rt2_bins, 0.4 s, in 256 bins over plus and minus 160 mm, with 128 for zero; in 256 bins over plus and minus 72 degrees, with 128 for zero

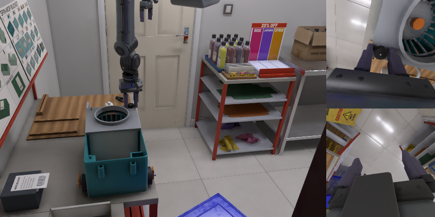R 502 -329 389, 0 0 -100, 0 -100 0, 94. L 71 493 190, 0 0 -100, 68 74 1, 35. Base. Camera -586 1430 795, 41 -78 -48, -88 -48 4

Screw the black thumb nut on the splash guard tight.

0 128 128 128 128 128 128 0 128 128 128 127 128 214 214 128 128 128
